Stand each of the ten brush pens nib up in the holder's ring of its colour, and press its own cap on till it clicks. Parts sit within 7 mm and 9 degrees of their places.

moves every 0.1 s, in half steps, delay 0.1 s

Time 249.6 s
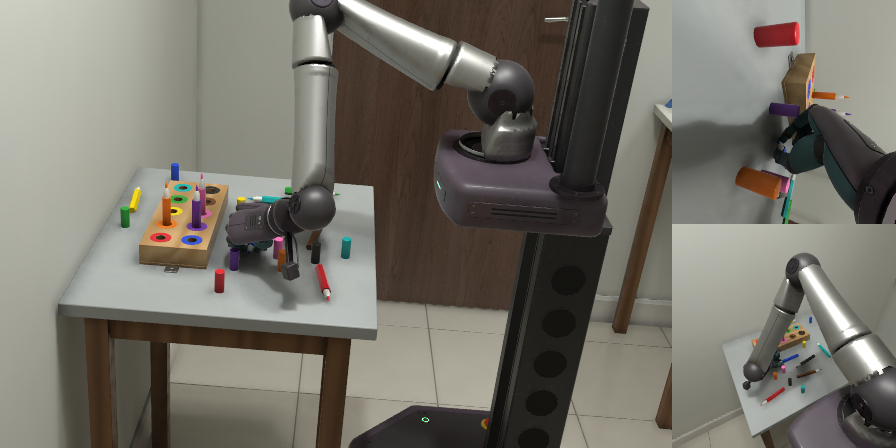C527 R477699617502570572400500503002t515534624i516560625m506543574r490540566l479539559e501589634

Rt500503500i500495500
Rt500504500i501494500
R502494502t501502499i501496498
R500482502498502500500t501506498i501492497m500500498r500500497l500501498
R494452503488508502500t502509497i502490496m500500497l501500497e519460531
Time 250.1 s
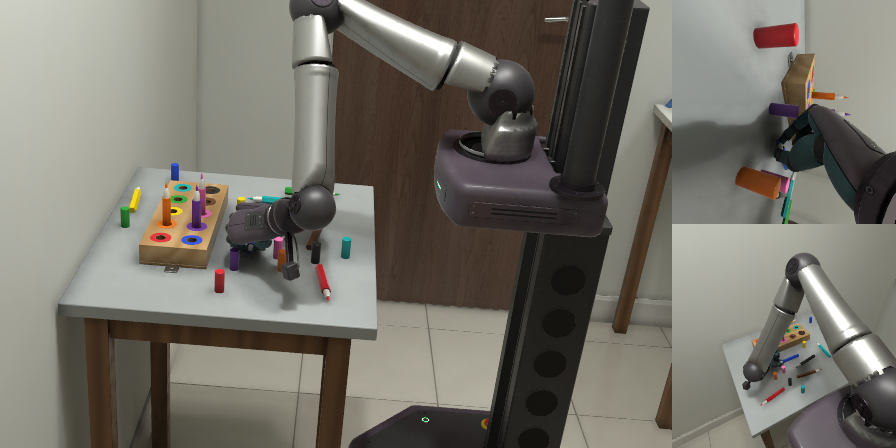C527 R477699617502570572400500503000t515535624i516558626m506543574r490540566l479539559e501589633

R486422502476518504500t501507498i501494498m500500497e537434555
R474398502458534506500t500504499i500497499m500500497r500500497l501500498e555416582
R462384502441548511500m500500497l500501498e572410598
R456378501430558519500m500500497r499500497e583414604
R454376501425562526500r499501498e589424602
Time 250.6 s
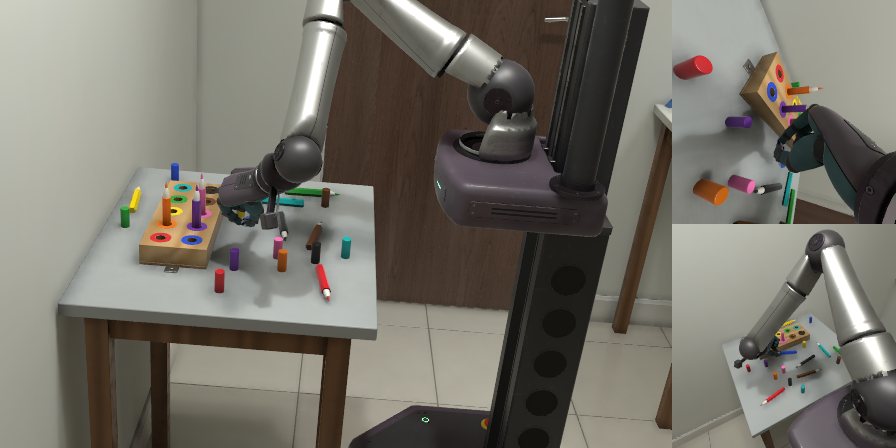C527 R472683616511585552403499522000t515535624i516558625m507543569r491540562l479540555e508577645

R454376503424566534500e591436589
R456378503427566540500e589444575
R458382501432566547500e580450558
R461394498437566552500
R463418496442566560500
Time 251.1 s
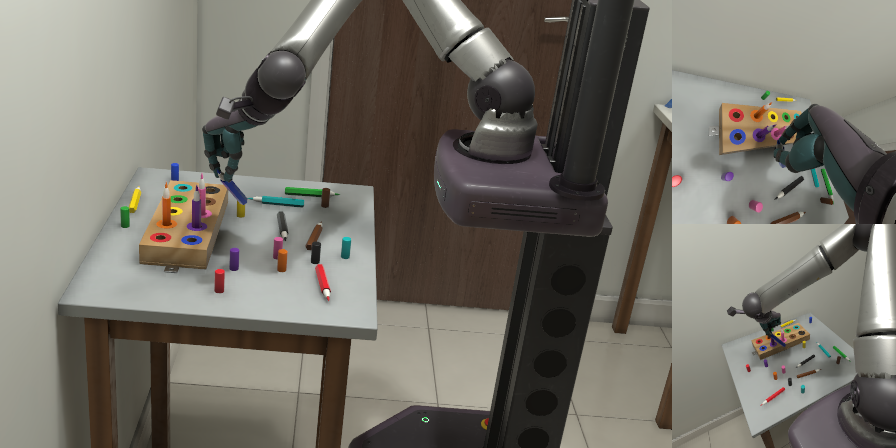C527 R462659615498600500423498564000t515535624i516558625m507543568r490541560l479540555e526563662

R465448495447566565500
R464474491454566570500e486508490
R466492491460564569500e458526476
R472502488471554561500e445536470
R478508491479542550500
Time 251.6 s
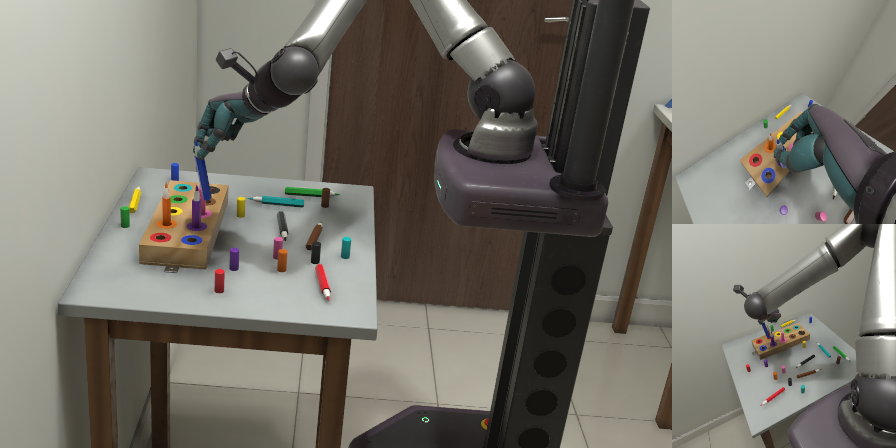C527 R453650612449584480461498592000t515535624i516558625m507543568r490541560l479540555e529561663

R489518494489526532500
R495526497495514517500
R500526500
R500522502
hold
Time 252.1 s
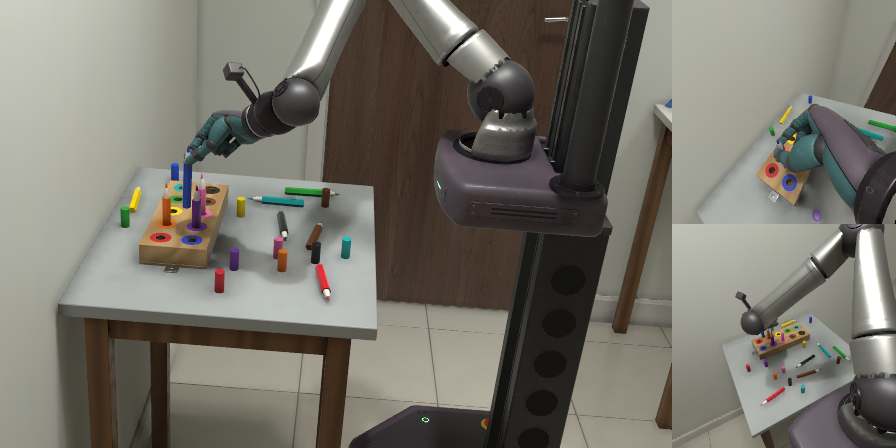C527 R450654611432572484475498597000t515535624i516558625m507543568r490541560l479540555e520568658

R502506502
hold
hold
hold
R507508493498502498500
R512518486
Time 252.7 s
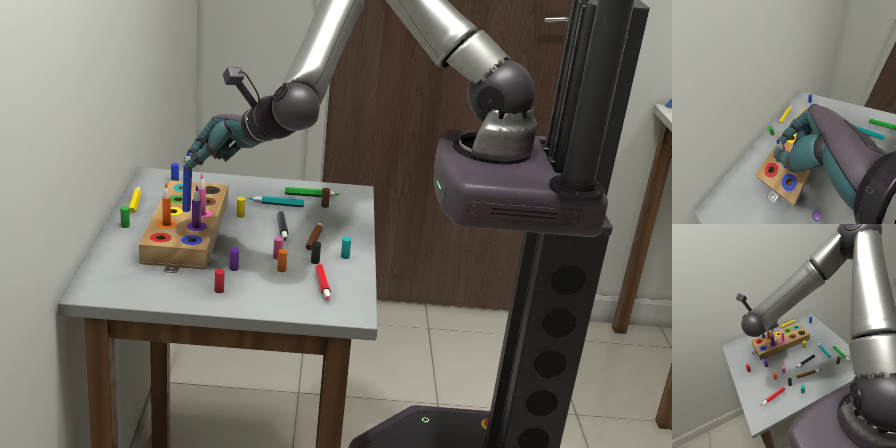C527 R450656611432572484476499597000t515535624i516558625m507543568r490541560l479540555e519569658

R515532481496500499500
R515540481496500499500
R512542486
R509540491498500498500
R506534497
